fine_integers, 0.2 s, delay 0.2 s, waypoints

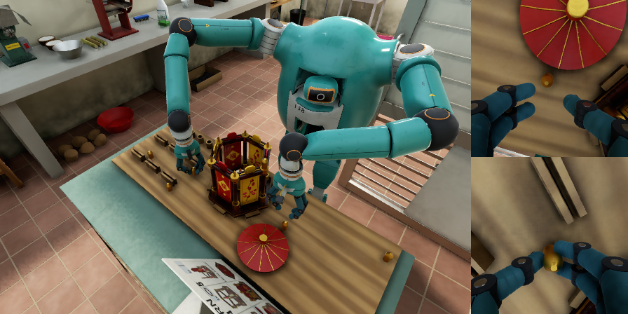R 479 -315 49, -5 3 -100, -80 59 5, 7, tips 0 -13 144, 12 12 145, -12 11 146. L 506 69 113, 6 6 -100, 2 -100 -6, 29, tips 0 23 145, 12 -23 147, -12 -23 147. Base. Camera 960 189 776, -60 -39 -70, -52 85 -2
47936,-31484,4943,14038,-27789,-709,746,0,-1272,14420,1152,1248,14548,-1151,1121,14553,50569,6942,11284,-30828,-205,-982,2889,0,2325,14527,1151,-2274,14662,-1152,-2276,14654,0,0,0

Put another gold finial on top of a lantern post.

43345,-29655,11614,16375,-26413,-725,0,0,-382,14094,1152,428,14343,-1151,300,14227,50779,7581,7845,-30774,6,-1197,2885,0,2302,14518,1152,-2221,14654,-1151,-2224,14646,-67,-24,-5
